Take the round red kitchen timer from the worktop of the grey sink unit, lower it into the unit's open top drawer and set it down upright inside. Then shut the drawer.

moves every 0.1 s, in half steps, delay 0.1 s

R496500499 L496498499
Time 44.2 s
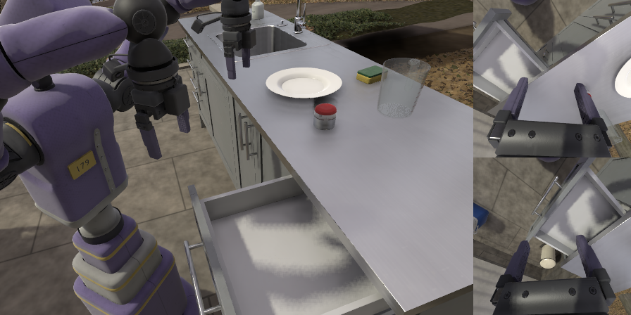C537 R470565353500600500546500589068e417529336 L498569433500600500545500589068e451534462

R496504499e509512496 L496502499
R496514499e516532488 L496512499e507516496
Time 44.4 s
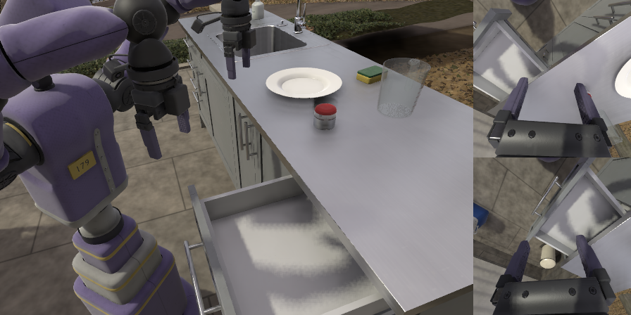C537 R470566353500600500546500589068e417530336 L498569433500600500545500589068e451534462

R496526499e520550483 L496526499e509532496
R496538499e520562481 L498538499e511544497
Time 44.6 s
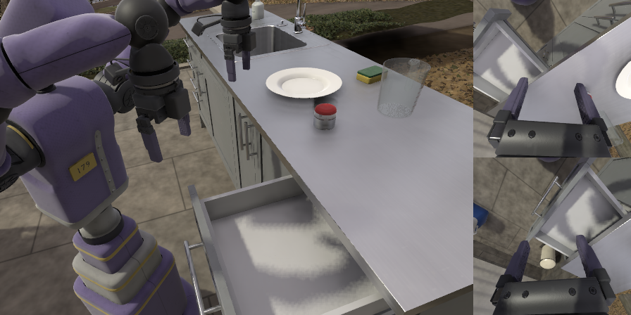C537 R470569353500600500546500589068e419535334 L498572433500600500545500589068e452538463

R496546499e520566481 L498546499e511550499
R496554499e520570481 L496554499e512552501
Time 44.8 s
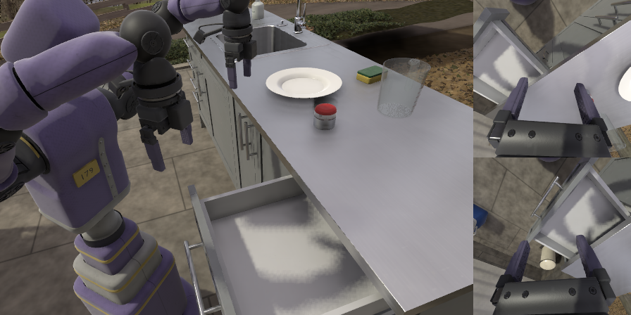C537 R470574353500600500546500589068e421542331 L498578433500600500545500589068e453544463

R496552499e519566485 L496550499e510550501
R496544499e517558491 L496542501e509546498
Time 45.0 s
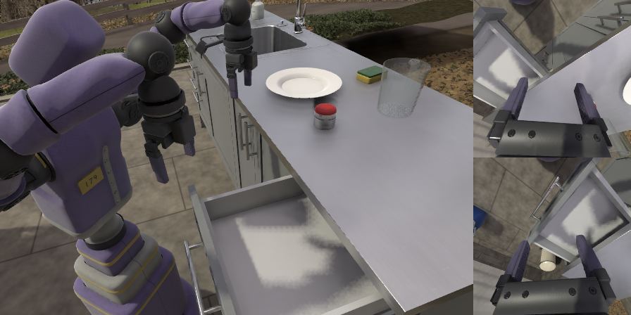C537 R470579353500600500546500589068e421546330 L498583433500600500545500589068e453547464

R496540499e517554492 L496538501e509544496
R496538499e516554494 L496538499e510542495
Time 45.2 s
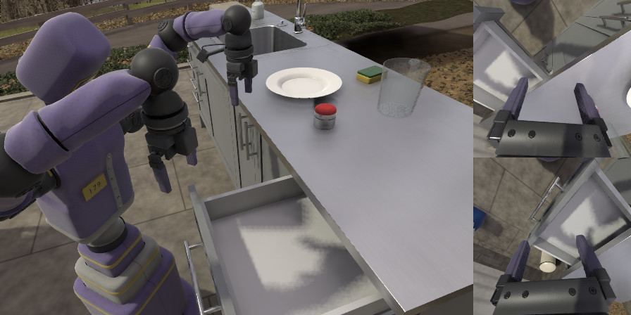C537 R470584353500600500546500589068e423553328 L499588433500600500545500589068e453552464

R496538499e516554494 L496538499e510542495
R496542499e517556492 L496540499e509544496
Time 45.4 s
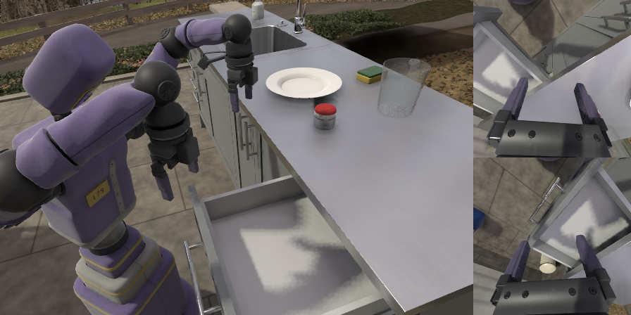C537 R470588353500600500546500589068e424558327 L499592433500600500545500589068e454557465

R496540501e516554494 L496538499e509544496
R496540501e516554494 L496540501e509544496
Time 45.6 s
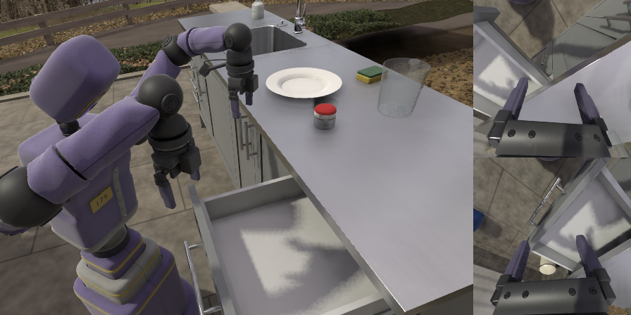C537 R470593353500600500546500589068e425564326 L499597433500600500545500589068e454562465

R496540501e516556494 L494538500e509544496
R496538499e518558495 L494538500e509544496
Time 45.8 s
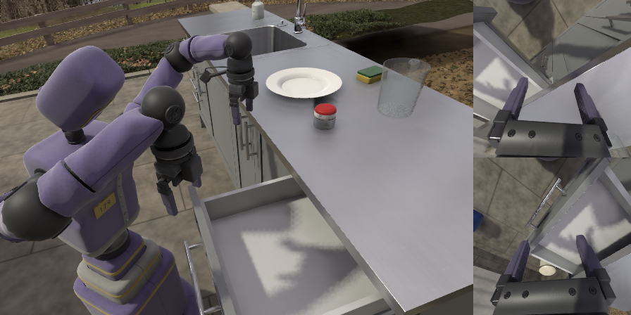C537 R470598353500600500546500589068e426570325 L498601433500600500545500589068e454567465

R494532498e518556497 L496532499e507540496
R494524500e516546501 L496522501e507534492
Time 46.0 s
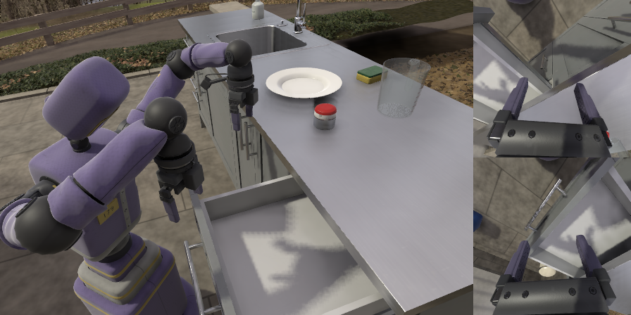C537 R470602353500600500546500589068e428576324 L498606433500600500545500589068e455573466

Re510524503 L494510500
hold
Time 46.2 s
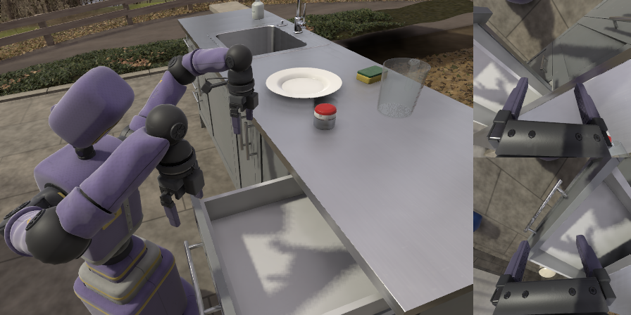C537 R470604353500600500546500589068e429582323 L498608433500600500545500589068e455577465

hold
L498500499
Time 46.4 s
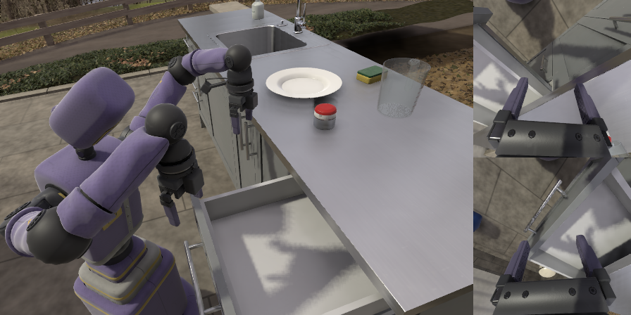C537 R470604353500600500546500589068e429582324 L498608433500600500545500589068e455577466

hold
hold
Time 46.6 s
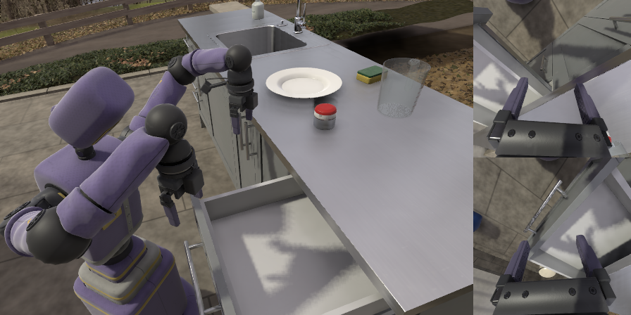C537 R470604353500600500546500589068e430582324 L498608433500600500545500589068e455577465

L508498502497498495500
L523496507495494488500
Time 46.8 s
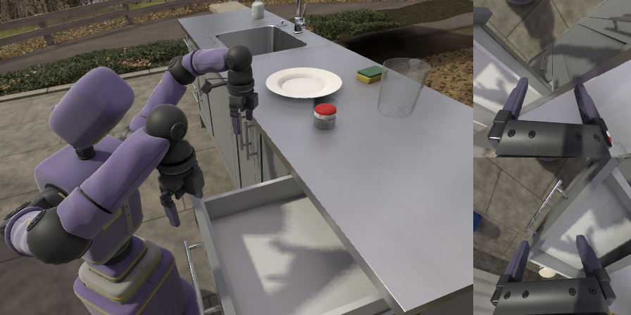C537 R470604353500600500546500589068e430582324 L499608433501600499545500589068e455577466

L540492514493488481500
L554490516488486476500
